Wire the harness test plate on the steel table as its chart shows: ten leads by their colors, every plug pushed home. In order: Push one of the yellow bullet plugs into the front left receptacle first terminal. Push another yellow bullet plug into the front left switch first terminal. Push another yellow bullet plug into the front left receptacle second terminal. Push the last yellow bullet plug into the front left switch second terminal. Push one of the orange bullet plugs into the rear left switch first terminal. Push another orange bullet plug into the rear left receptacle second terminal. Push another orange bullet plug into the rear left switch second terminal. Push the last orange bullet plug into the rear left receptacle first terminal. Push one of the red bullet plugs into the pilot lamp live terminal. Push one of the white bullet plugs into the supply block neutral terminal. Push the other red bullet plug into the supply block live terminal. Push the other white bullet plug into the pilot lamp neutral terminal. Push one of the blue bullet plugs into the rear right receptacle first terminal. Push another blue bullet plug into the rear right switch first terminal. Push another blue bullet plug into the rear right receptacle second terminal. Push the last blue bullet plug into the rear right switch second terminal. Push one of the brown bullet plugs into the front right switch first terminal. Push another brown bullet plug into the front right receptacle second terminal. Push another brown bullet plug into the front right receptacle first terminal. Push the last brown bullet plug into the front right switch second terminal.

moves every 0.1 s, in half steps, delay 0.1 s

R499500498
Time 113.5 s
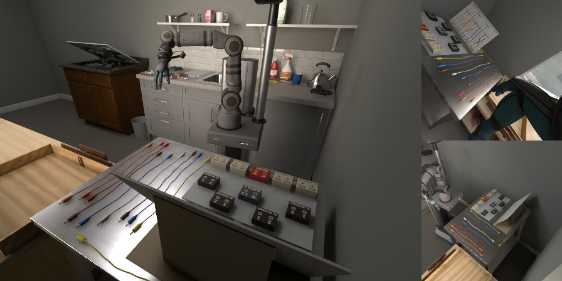C529 R446567501500600500471500404081t513490603i518589604m503590605e528525526

Rm500499500
Ri498500500m500484499
Ri496500500m500463488
Ri496500500m501453468
Ri497500500m502464463
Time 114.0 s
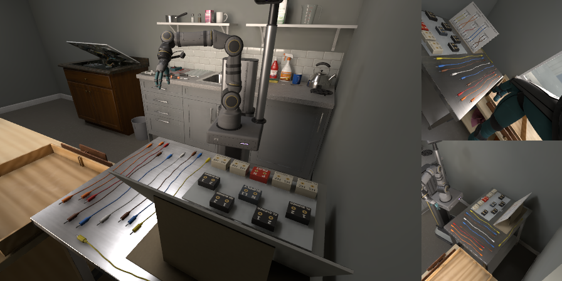C529 R446567501500600500471500404065t513490603i514589604m504545585e528525526

Rm501484473
Rm501496488
Rm500499494
Rm500500496
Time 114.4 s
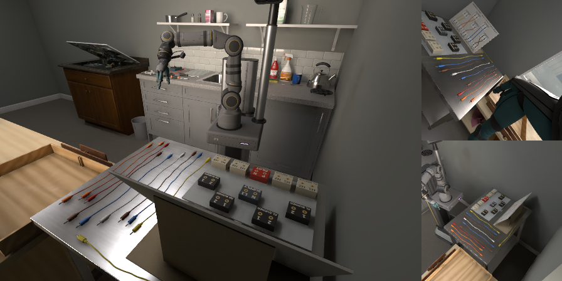C529 R446567501500600500471500404061t513489603i513589604m505537565e528525526

Rm500500497 B502504498
B506513493
B512527485
B518540478
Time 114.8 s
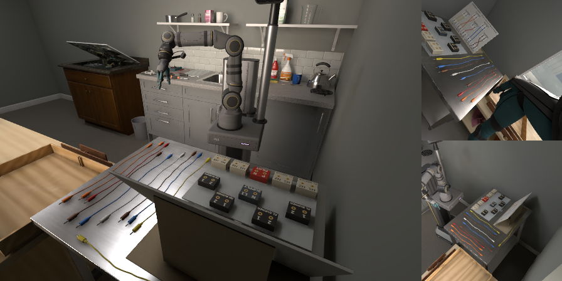C529 R448567499500600500469500405061t513489603i513589604m505537563e532525522

B523550472
B526556468
B527559467
B527558467
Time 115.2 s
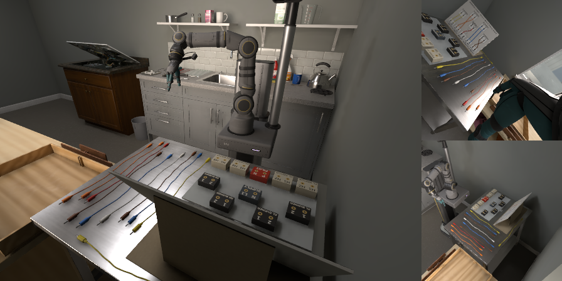C529 R463567490500600500461500408061t513489603i513589604m505537563e548525507

B525553470
B521544475
B515533481
B508520489
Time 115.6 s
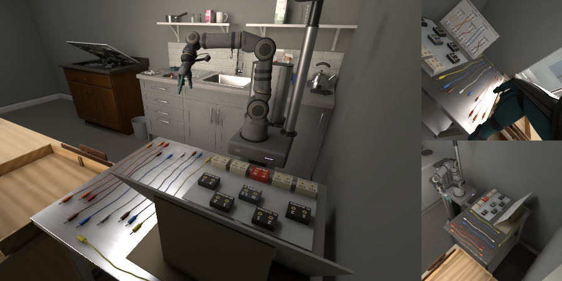C529 R475567481500600500454500411061t513489603i513589604m505537563e560525492

hold
hold
hold
hold
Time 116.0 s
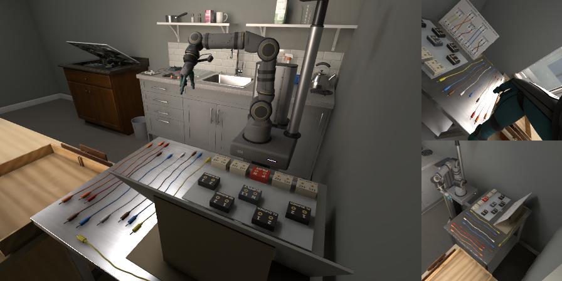C529 R476567481500600500454500411061t513489603i513589604m505537563e562525490

hold
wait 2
R501504494503506500500t500505501i500496501
R506510488503512500500t500509500i500491499
R512522476507526500500t500511496i500488494
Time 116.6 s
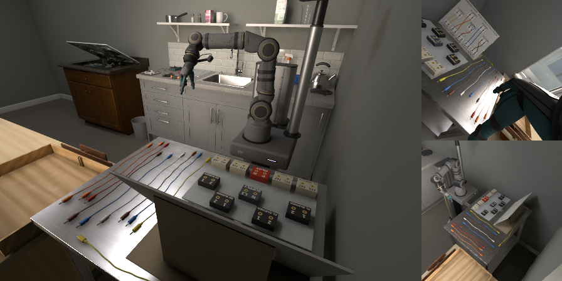C529 R476568480500600501452501412054t513494604i513584605m505537563e563525490

R519532464511540502500t500513489i500486487
R527546449517558503500t500512487i500489488
R535560435521572505500t500511491i500490493
R543572422525588504500t501511495i501490498e597526447
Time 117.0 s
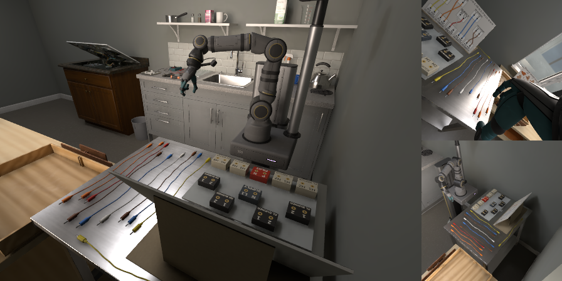C529 R480574474500600508430506429030t513510592i513567592m505537563e574526487

R548582413528600505500t501510498i501489500e585532424
R549586408529606506500i501495500e567540398
R548590406529610506500i500496500e546550376
R547592407529610506500t500501500i500498499e524562359
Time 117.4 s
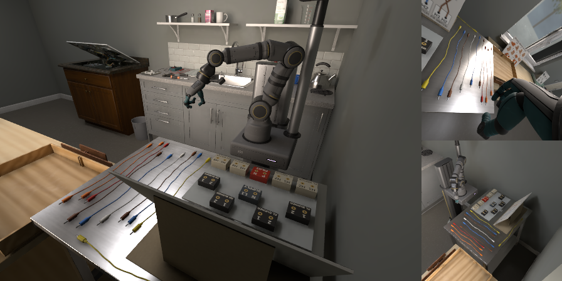C529 R488587460506597522403511479016t514519590i514558592m505537562e586532473

R548594409529610506500t500502499i502491497m500500498e502578348
R546590413528606505500t500499500i500499500m501500500e487588352
R543588420527598503500t500501500i500499500m500500501
R535582433522584504500t500502500i499503501m500500501
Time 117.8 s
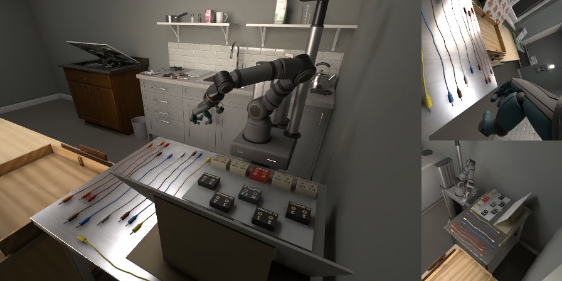C529 R496601447519593530408507538013t514520590i515555591m506537562e586545450

R529578445518568502500
R521576460513550501500
R515572472507534500500
R508558484504520499500
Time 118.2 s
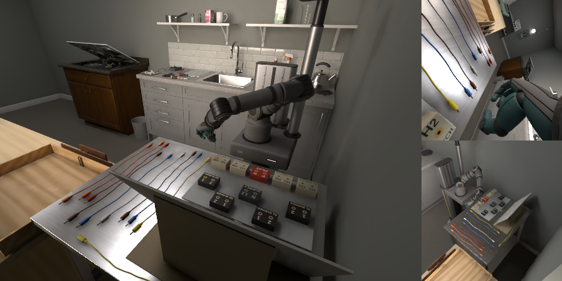C529 R501612440528591531424501565011t514522590i514556591m505537562e581557437

R503540493
R500522497
hold
hold
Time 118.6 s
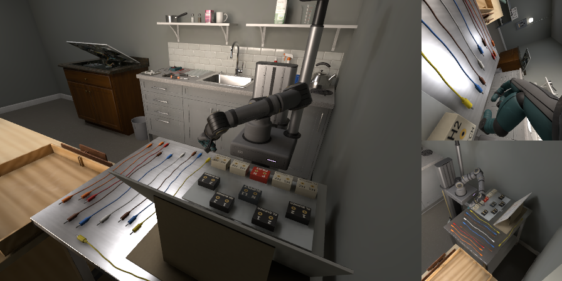C529 R501619438530590531428500569011t514522590i514556591m505537562e580559435

R498500501
hold
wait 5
R497510500499506496500t500501500i500499500
R496522501499516491500t501506498i501494498m500500498
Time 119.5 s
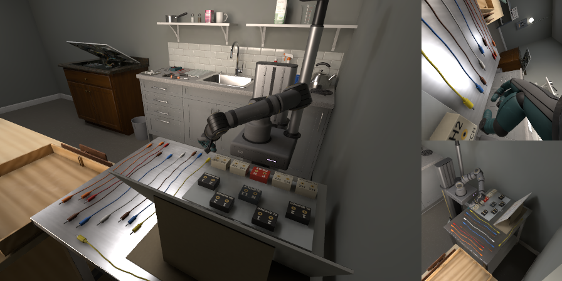C529 R501619438530590530428500570011t514523590i514556591m505537562e580559435

R493542500499530481500t500502500i500498500m500500499
R490556500500538476500t501507498i501494498m500500498
R493562500498534477500t500498501i500502501m500500501
R493556500498524484500t500498501
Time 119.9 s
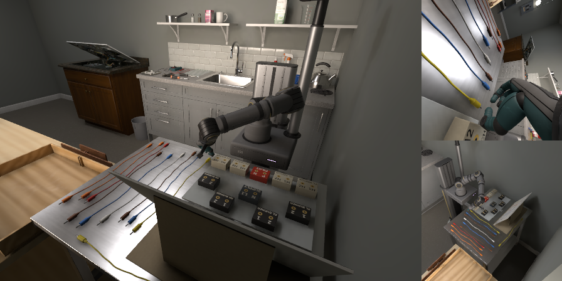C529 R501628438546586523443509582005t515527589i515552591m505537561e569563431

R497540502499514491500
R498524501
R500512500499502498500
hold
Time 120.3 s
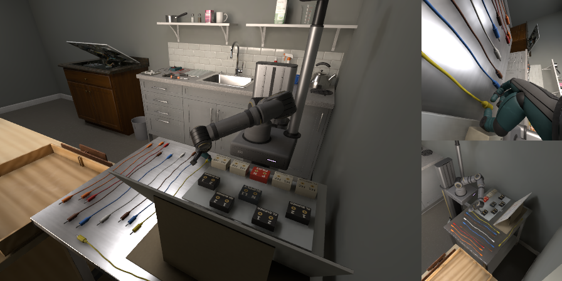C529 R501632438549585521447510584008t515525590i515554591m505537562e565566430

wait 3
R498502501
R498506501
R498510501
R500512500
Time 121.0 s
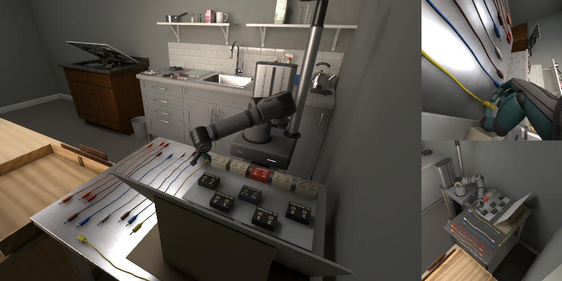C529 R501633438549585520447511584008t515525590i515554591m505537562e565566429

R500514500
R500500500
R499498498
Ri499502502
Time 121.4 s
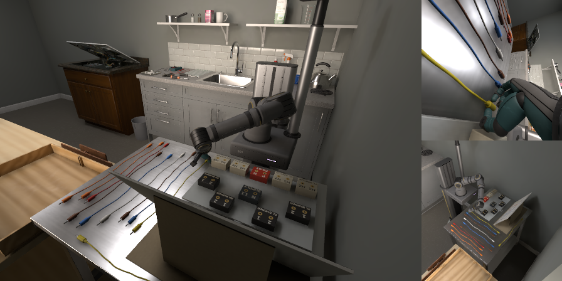C529 R501633438549585521447510584008t515525590i515554590m505537562e565566429

Ri499502502
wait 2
R500502500t500502500i500498501
R500504500t500505500i500495500
Ri501495500
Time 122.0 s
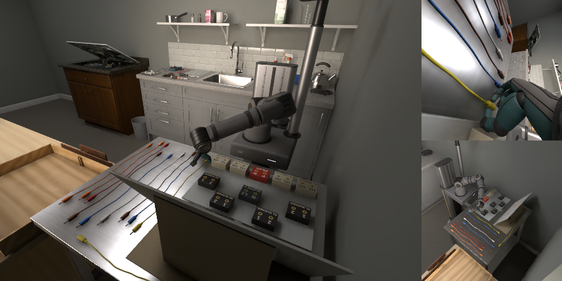C529 R501633438549585521447510584007t515525590i515554592m505537562e565566429

Ri501495500
Rt500497500i500499500
Rt501503497i501495497m500500499
Rt501509495i502490494m500500497
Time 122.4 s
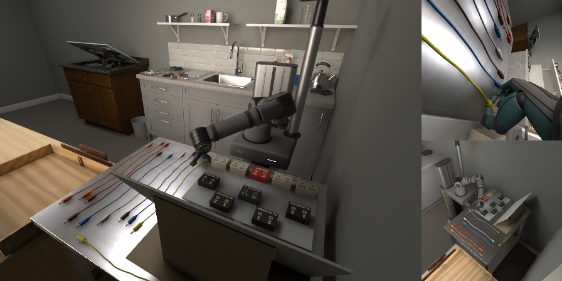C529 R501633438549585521447510584004t515527590i515550591m505537562e565566429

R500504500t502513493i503487492
Ri502488493m500500497
Rt501513494i503487493m500500497
hold
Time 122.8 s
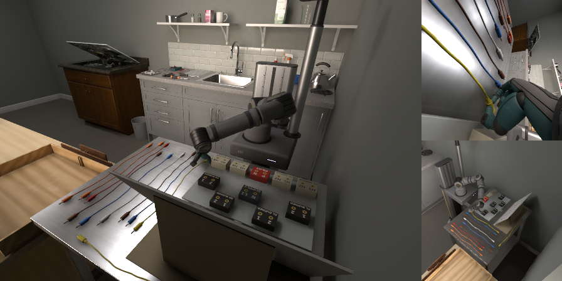C529 R501633438549585521447510584002t516529589i517549590m505537558e565566429

Rm500500497
hold
hold
Rt501514493m500500498
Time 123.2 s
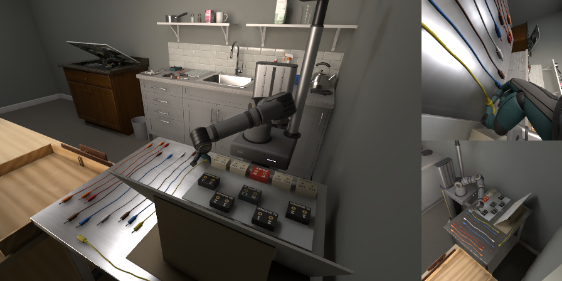C529 R501633438549585521447510584002t515528590i515549591m505537555e565566429

R500496500
R500484500497498500500
R500454500488494504500m500501499
R501418502477486509500t500509495i502490495m500501499
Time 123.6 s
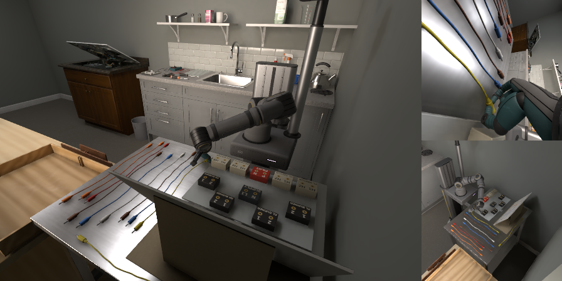C529 R501629438548586519445512583002t515529590i515549591m505537553e566565430

R501374502457474516500t500505497i501494497m500501499
R502334506436462524500i501493497
R501308509419450531500t500507496i501492495e597360655
R503304515406442533500t501509496i502491495e598382674
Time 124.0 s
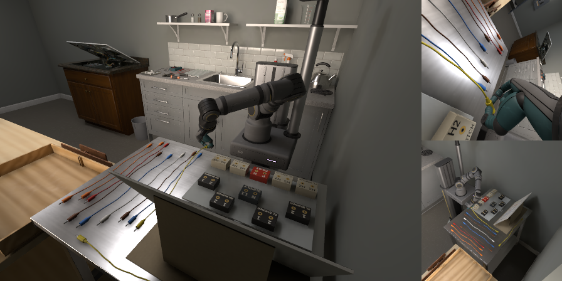C529 R501607437536593500430527566002t515528590i515549591m505538553e578546445

R499318508398438536500t501511494i503489493e584418668
R486342491390434540500t501513493i503487492e556444650
R466368460386432543500e514452633
R441402422384430544500t501515492i503486491e455446619
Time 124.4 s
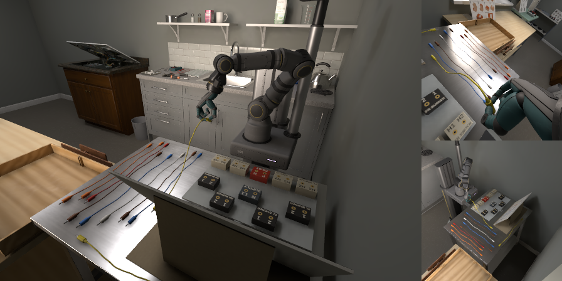C529 R498578433525583451406533509002t515529590i515548591m505538553e589534470

R415428386390436542500e390440604
R390448350404446537500e326448581
R376448328422458529500
R376438321444472521500
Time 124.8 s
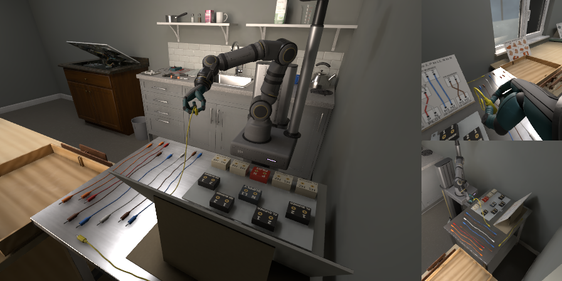C529 R485569413531558425405512470001t514530589i516548591m505538553e567525485

R388424334461482514500
R412418364
R436416398
R459414436492500503500
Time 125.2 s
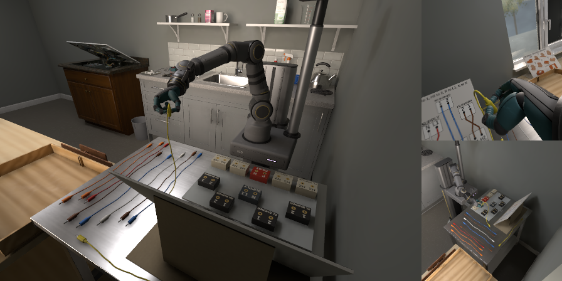C529 R469557388535548419408502461001t514530589i516548591m505538553e540529485

R480406465497496502500
R496392488497492502500
R512380503498488501500
R529376513498482501500
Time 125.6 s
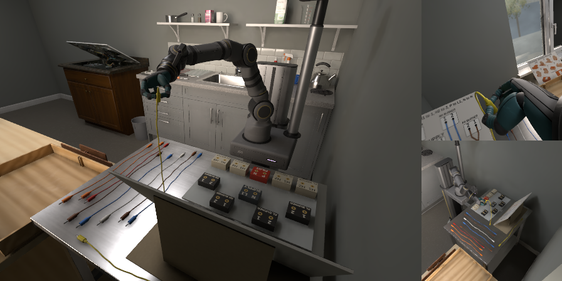C529 R468542386538547420409501458001t514530589i516548591m505538553e536531482

R548384522498478501500
R568406530500472500500t503513494
R584434538500468500500
R596460541500464500500
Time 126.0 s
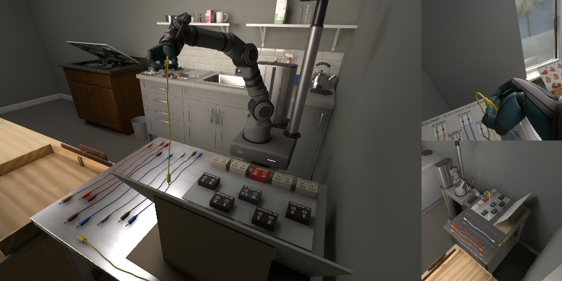C529 R478526390548547426416500446001t515530590i516548591m505538553e538530483

R603482544499462498500
R609494545499464498500
R610502547500468500500
R609514545500474500500
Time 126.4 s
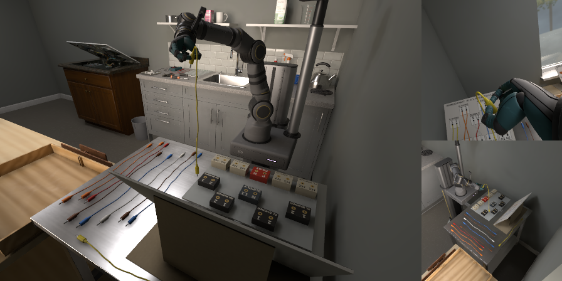C529 R497524399562547437429500430001t515530590i516548591m505538553e548527486

R605536543500478500500
R591564538500484500500
R577588531
R556608523500494500500
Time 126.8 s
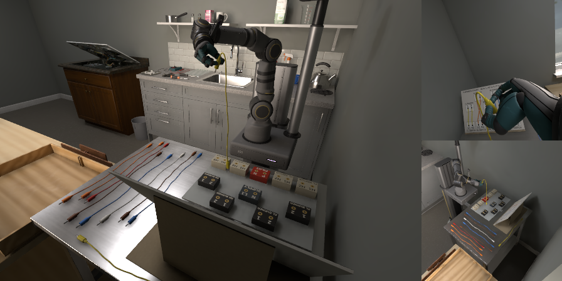C529 R512534405567547442435500424001t515530590i516548591m505538553e565525486

R543612511
R534600495502496499500e531504495
R540578474502494499500e520504493
R559550445502490499500
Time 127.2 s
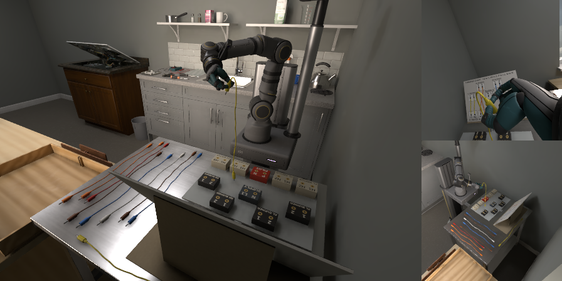C529 R518548405568546443436500423001t515530590i516548591m505538553e572526486

R583536420500484500500
R607536396501480502500t501510496i502488493
R619550385500476500500t501507497i502491495
R622568385500472500500t501509496i502489494
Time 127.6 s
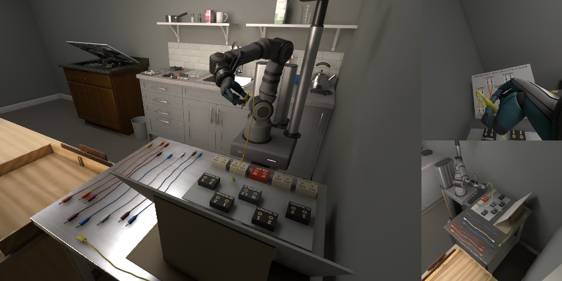C529 R533555391574547451445500417001t515529590i516548592m505538553e572526485

R618582393500468500500t501511495i501488492
R614594405500466500500t502512494i501487491
R615606413500466500500t502514493i502485490
R620624416500468500500e355530446
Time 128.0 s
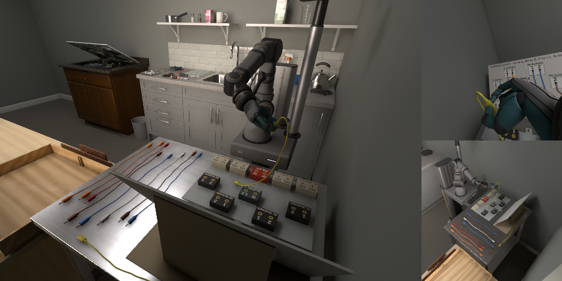C529 R552569375581546465461500408001t515529590i516548592m505538553e557526482

R620642421500472500500e347552425
R610660431500476500500
R592668443500482500500
R566666462501486502500
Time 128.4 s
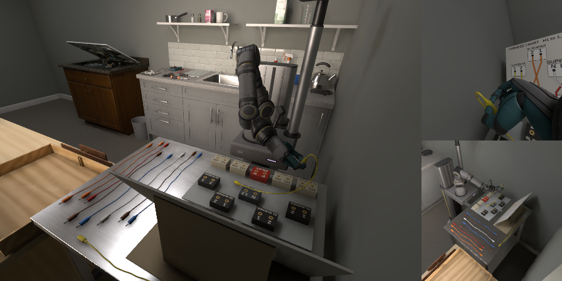C529 R572596363586546479476500403001t515530590i516548592m505538553e533536469

R542648477
R520620490
R508590497
R500556500
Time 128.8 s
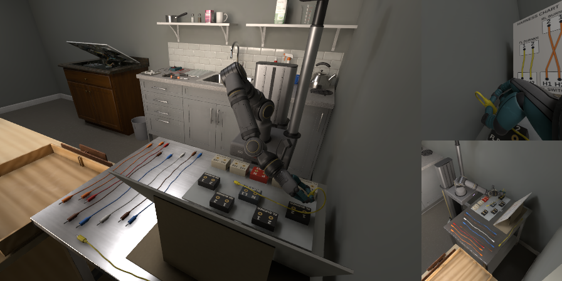C529 R576615361586547481478500402001t515529590i516548592m505538553e522550458

R497532500t502513494i502486491
Rt502508497i501490494
Rt502505498i501493495
hold
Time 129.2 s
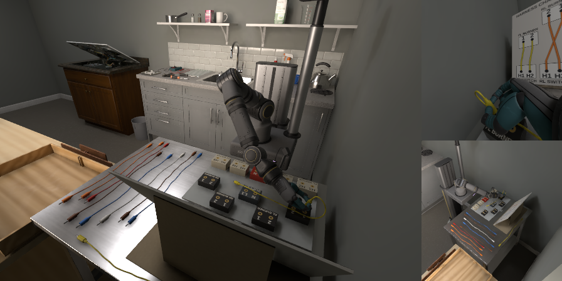C529 R576618361586547481478500402002t516529591i516548592m505538553e521553457

hold
Ri501493496
hold
R498498501
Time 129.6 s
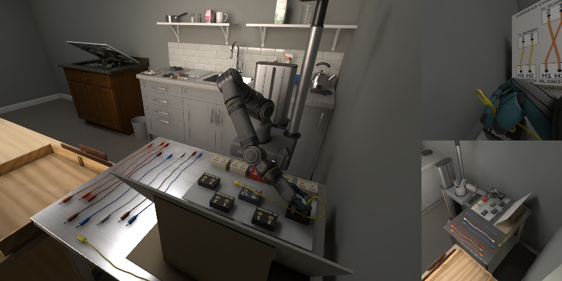C529 R576618361586547481478500402002t516529591i516548591m505538553e521553457

hold
hold
hold
hold
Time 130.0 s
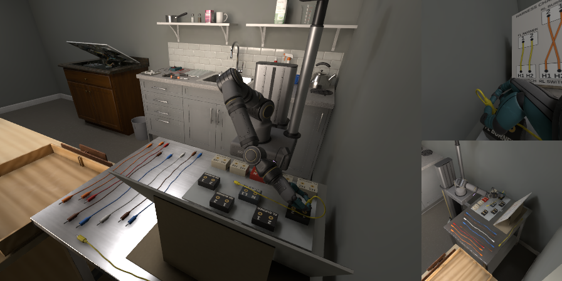C529 R576617361586547481478500402002t516529591i516548591m505538553e521553457

hold
hold
R502506499497500492500
R505512496497500485500
R502518496
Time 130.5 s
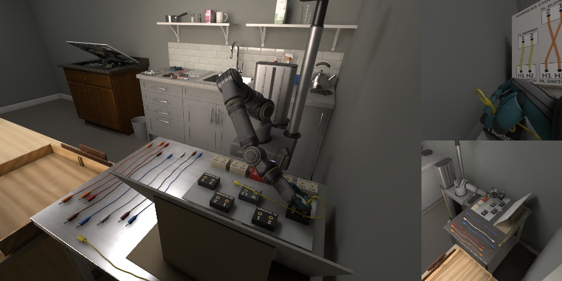C529 R576618361588544480478500402002t516529591i516548591m505538553e519554456

R500516497
R497512502
R494506505499500498500
hold
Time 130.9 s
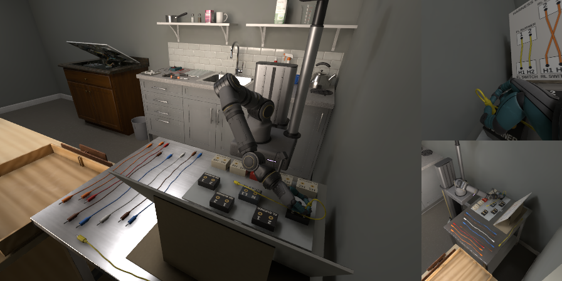C529 R576620361589541480478500402002t516529591i516548591m505538553e518557455

hold
hold
hold
R498500501t499506497
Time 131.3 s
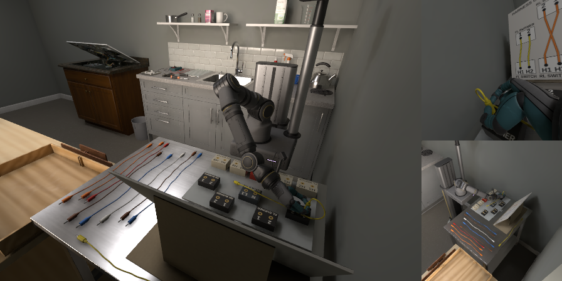C529 R576620361589540480478500402002t516528591i516548591m505538553e518558456

hold
hold
hold
R498502501t500508497i501492495
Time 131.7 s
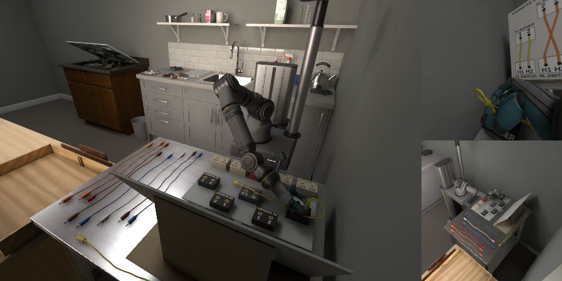C529 R576620361589540480478500402002t516528590i516548591m505538553e518558456

R496506501501500502500t500509496
R496506501503500510500
R496504501504500519500t501510496i501490494
R497502502505500528500t501512494i502489492
R498502501507500530500t501514493i502487491
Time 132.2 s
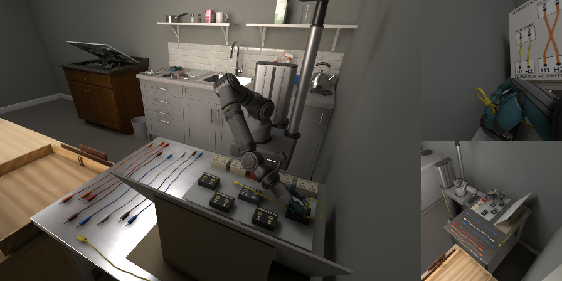C529 R575621361586547481478500402002t516528591i516548591m505538553e519555456

R498504501502500523500t501515492i503485490
R498506501498500514500t501517490i504484488
R497506502495500506500t501519489i504482487
R497508502492500503500
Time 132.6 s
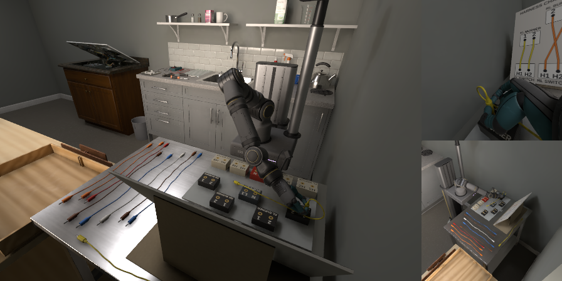C529 R575622361581556481478498402002t517529591i515548591m505538553e521553456

R497506502492500503500
R497508502492500503500
R498510501492500503500e492510499
R498510501491500501500
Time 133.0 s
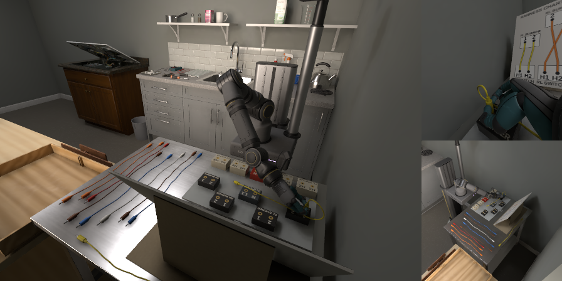C529 R575622361580556478478493403002t518529591i516548591m505538553e520554456

R498510501491500501500
R498512501491500501500
R500512503492500503500
R500514503492500503500
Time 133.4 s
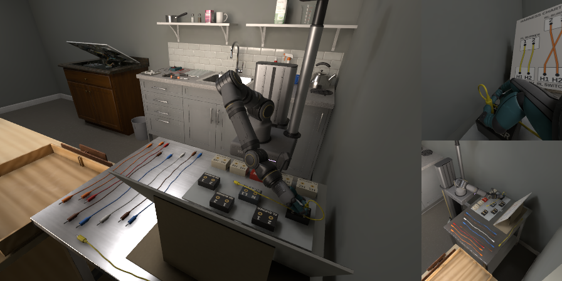C529 R575623361580555475478487403001t519529591i516548591m505538553e520555456

R500514503492500503500
R498514501492500503500
R498516501492500503500t497518489
R498516501494500502500
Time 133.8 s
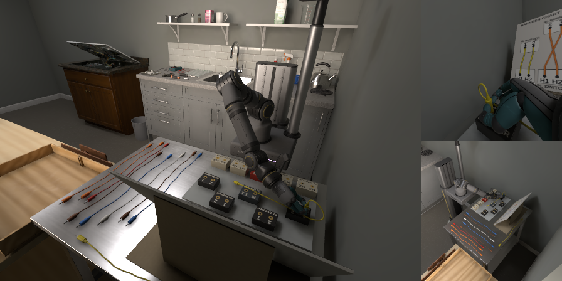C529 R575624361579555473479483404001t520530590i516548591m505538553e520555455

R498512501
R498512501
hold
hold
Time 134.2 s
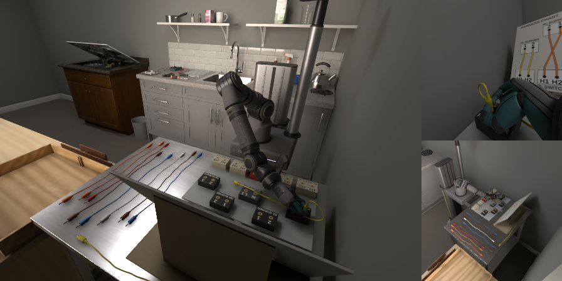C529 R575624361579554471479480404001t520530590i516548591m505538553e520555454

hold
R498506501t498509495i502490494
R498500501t499500500i500499500
Rt500499500i500501500
Rt500498500i499502500
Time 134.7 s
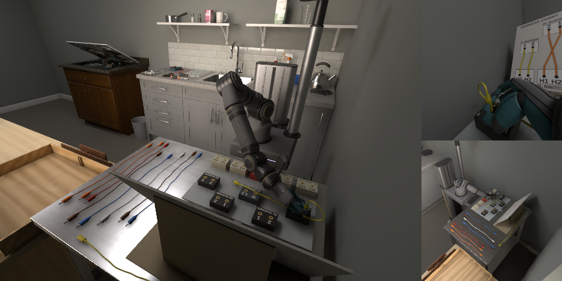C529 R575625361579555471479481404002t520529591i516549592m505538553e520555455

Rt499498500i499502500
R500498500498500501500t499497500i499502500
R500498500t497494501i498506500m500499504
Rt496495500i499505500m500498506
Rt496497500m500498506
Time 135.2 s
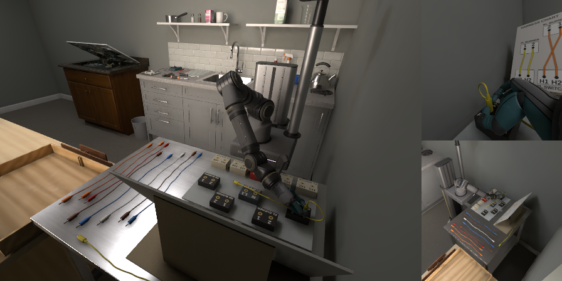C529 R575624361578555471479480404010t517523591i514556592m505536557e520555455

Rm500500505
Rt498500500m500501504
hold
R491492504
